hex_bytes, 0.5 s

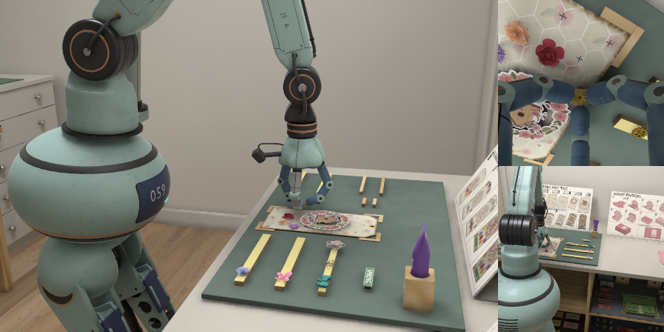R 100 418 1052, 0 100 -1, 33 0 95, 15, tips 0 -16 133, 11 7 133, -15 8 132. Base. Camera 446, -1 30 95, 100 2 0

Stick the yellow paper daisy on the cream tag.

80580D89E80180081CFF9800800800800800800800800800800800800
